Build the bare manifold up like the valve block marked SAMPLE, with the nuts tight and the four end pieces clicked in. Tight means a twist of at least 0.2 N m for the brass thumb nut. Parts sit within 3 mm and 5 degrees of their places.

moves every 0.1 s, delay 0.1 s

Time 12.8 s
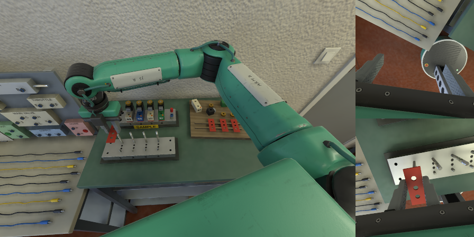C549 R437606328500600500600500506029e527551352 L366570270500600500594500534110e346540182 E480549

hold
hold
hold
R501504498
R501509498
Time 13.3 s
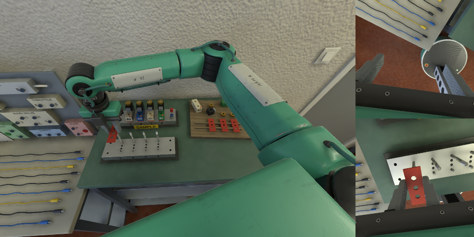C549 R438606328500600500600500506029e528551353 L366570270500600500594500534110e346540182 E480549

R501511498499500501500
R501510499
R502509500
R501507499
R501504499
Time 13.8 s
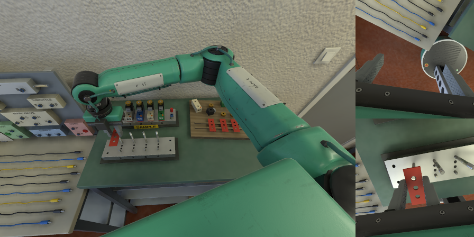C549 R438612328500600499600501506029e528554353 L366570270500600500594500534110e346540182 E480549

hold
hold
hold
R501507499
R501516499
R501524499
